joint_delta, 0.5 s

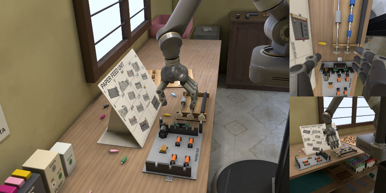R joints -20 32 16 115 -26 50 -156, 434 248 103, -11 -8 -99, -99 -11 12, 102, tips 0 -64 176, 30 62 178, 0 62 178, -30 61 178. Torso joints 783. Base. Camera 146 1275 686, 35 -81 -46, -93 -37 -6

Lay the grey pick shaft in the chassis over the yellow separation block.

R669479505581524425367468t500513500i500477500m500477500r500477500 B500500500
